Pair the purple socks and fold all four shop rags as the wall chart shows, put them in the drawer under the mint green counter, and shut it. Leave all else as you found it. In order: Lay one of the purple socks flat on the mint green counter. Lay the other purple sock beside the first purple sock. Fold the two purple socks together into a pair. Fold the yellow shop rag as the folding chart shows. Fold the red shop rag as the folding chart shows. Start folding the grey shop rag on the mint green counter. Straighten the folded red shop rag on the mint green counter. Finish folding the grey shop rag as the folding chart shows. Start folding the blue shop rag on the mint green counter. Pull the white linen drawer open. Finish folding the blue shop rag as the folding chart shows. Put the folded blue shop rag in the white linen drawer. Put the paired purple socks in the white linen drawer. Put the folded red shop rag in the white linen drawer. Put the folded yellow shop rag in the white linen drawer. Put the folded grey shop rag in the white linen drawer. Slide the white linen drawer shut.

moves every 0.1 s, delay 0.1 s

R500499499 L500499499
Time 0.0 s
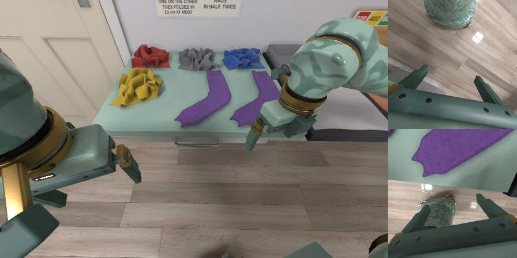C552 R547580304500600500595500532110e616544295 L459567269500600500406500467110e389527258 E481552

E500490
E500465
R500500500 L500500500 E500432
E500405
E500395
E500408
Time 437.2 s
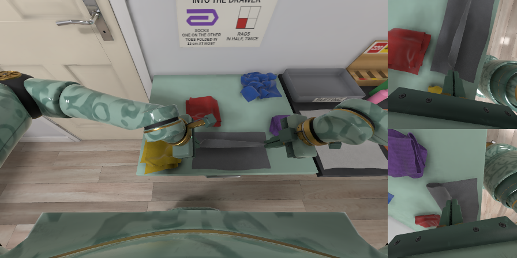C560 R558614299466592517499518402002e634541252 L500616299534592519505518402002e410556300 E500560

R500514490 L500514490
R500511492 L499511492
R500506495 L499506496
hold
L500500500
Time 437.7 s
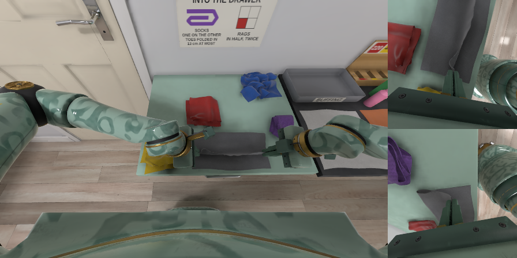C560 R559620295466592517499518402002e634543251 L500622295534592519505518402002e411561299 E500560

hold
hold
L500499500501500500500
R500500499 L500500499
R500503496 L500503496500500500500
R500507492 L500507492499500500500
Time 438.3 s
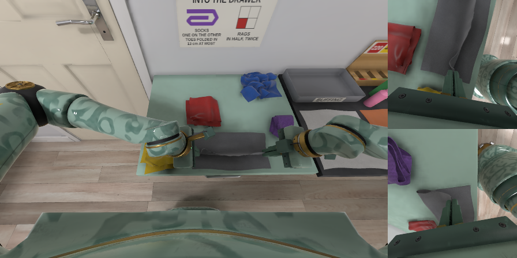C560 R559620295466592517499518402002e634543251 L500622295534592519505519402002e411561299 E500560

R500509489499500500500 L500509489499500500500
R500509488499500500514 L500509489499500500514
R500506491 L500506491
R500503494 L500503494
hold
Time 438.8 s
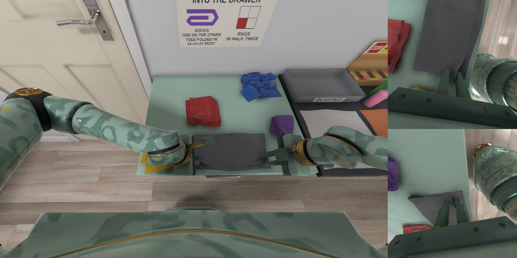C560 R559624291466593517499517401016e635544249 L501626290534592518505517402016e412565298 E500560

R500499499499500500500 L499499499
R505493500498500499500 L494493500499500500500
R510488500497499498500 L489487500
R512484500496499498503 L486482499498501500503
R512484501495499497504 L486480499497501500504
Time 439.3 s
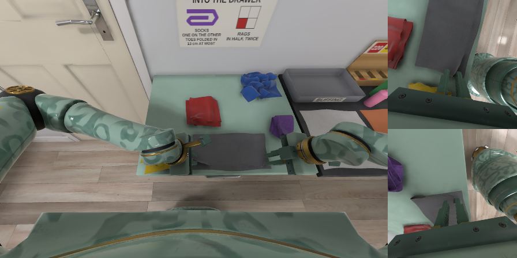C560 R561621290467594513500514401017e635542247 L498623290534593517505516401017e410563297 E500560

R507487501496498497500 L491483502496499500500
R502492501497497497500 L497488503496497501503
R498495501499494497500 L500490507495495501500
R497495501500491496504 L501491509493492501500
R495495501501489496500 L500491512492490501500
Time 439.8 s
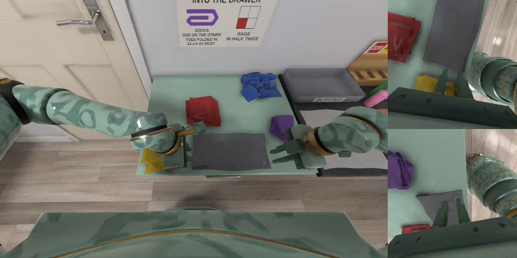C560 R563616291472596507507509401024e635541248 L494615292533594511509508401023e405558297 E500560

R495496502501487496503e498497514 L500491514492488502504
R495496502502485497500 L500491516491486503500
R495496503502484497500 L500492518491485503500
R494497502502483497500 L500493519491484503500
R494497502502482497504 L500493519492483503505
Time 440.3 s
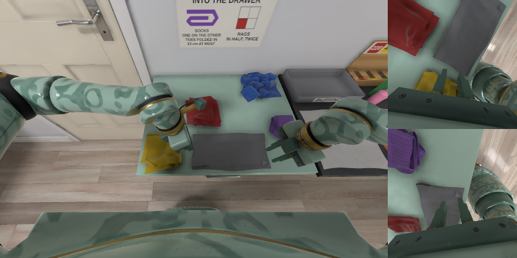C560 R561614292477597503532511406027e633540255 L494612300527596503533494406027e407556299 E500560

R494497502502483497500 L500494518492484504500
R494497502502483497500 L500494517492484504500
R495498502502484497500 L500495517493485504500
R495498502502486498505 L500496516494486504504
R496498502502488499500 L500496514495488503500
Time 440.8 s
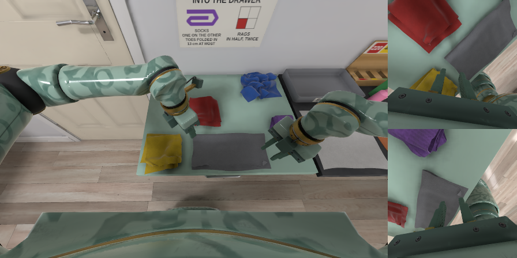C560 R558613293481598500560511421036e631540262 L494609310521598496559484421036e411554301 E500560

R497499501501490499500 L500497511496490503500
R498499500501493499500 L500498507498493502500
R498499500501495499500 L500499504499496501500
L500499502
L500499501500499500503
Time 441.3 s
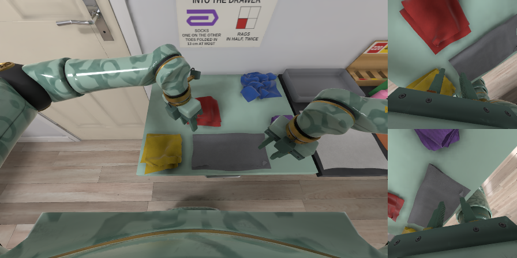C560 R557612294483599500571512430036e629540265 L494608314518598493570483431036e414553302 E500560

hold
hold
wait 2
R499500499500499500500 L502500499500498501500
R497500499500497500500 L505501499499496502500
R494501498501495499500 L510501500498493502500
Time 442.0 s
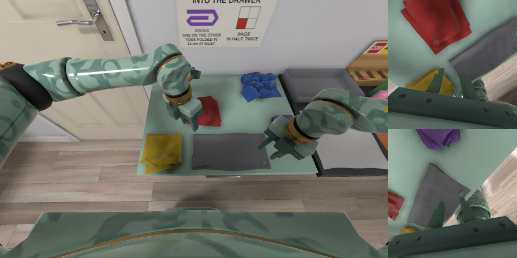C560 R556612293483599499572512431036e629540265 L495608314517598494572483432039e414553302 E500560

R492502497501494498500 L515502500497490503500
R490503496501492498500e492497516 L519503500497487504500
R488503496501490498500e490498518 L522504500496485505500
R486503495501488498500 L524504501496484506500
R485504494501487497500 L526505501497482506500
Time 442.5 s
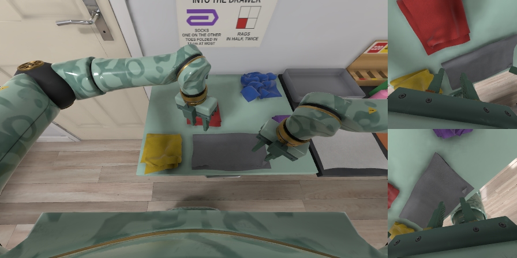C560 R551614292486599499581510442036e626540272 L504610315512599491586485451039e425554305 E500560

R485505494501486497500 L528506500497482506500
R483505495501486497500 L528506500497482506500
R483504495501486497500 L527506501497483506500
R484504494501486497500 L526506501498483506500
R484505494501487498500 L524507500499486505500
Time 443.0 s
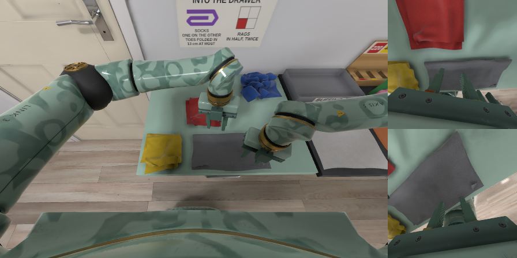C560 R543617289493600498593506464036e617541284 L518613315504599487598494481039e444555305 E500560

R485505494501488498500 L521507500499488504500
R486505494501489498500 L517507500499491503500
R487505495500490498500 L513508500500494502500
R488505495501491498500 L510510499
R488505495501491498500 L508511498
